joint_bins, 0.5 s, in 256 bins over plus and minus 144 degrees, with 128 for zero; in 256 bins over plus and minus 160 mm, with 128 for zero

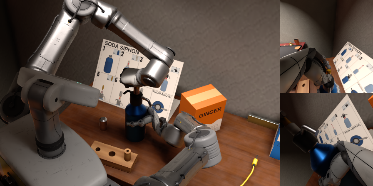R joints 81 9 -105 51 -139 -39 -48, 573 270 127, -59 79 -18, 80 60 0, 72, tips 11 4 133, 25 95 135, 8 89 137, -10 96 132. L joints 119 47 -118 103 -88 98 15, 580 250 316, 49 26 -83, 45 -89 -1, 14, tips 15 -32 134, 26 -62 135, 6 -61 135, -11 -47 60. Torso joints 811. Base. Camera -215 -567 1212, 54 54 -64, 72 -69 3

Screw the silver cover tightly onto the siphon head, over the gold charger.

128 128 128 128 128 128 128 140 128 128 128 128 128 128 128 128 128 128 128 128 131 130 129 129 130 131 126 80 127 135 128 128 118 128 128 117 128 128 130 132 128 128 128 128
